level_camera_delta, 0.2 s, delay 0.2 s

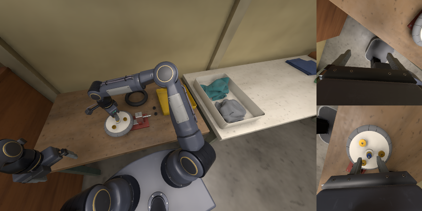R -269 567 336, 0 100 0, -76 0 65, 44. L -418 517 57, 0 100 0, 73 0 68, 110. Base. Camera 1508, 0 80 59, 100 0 0

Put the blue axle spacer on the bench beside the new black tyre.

R501505500500500501500 L500500500 B500500500
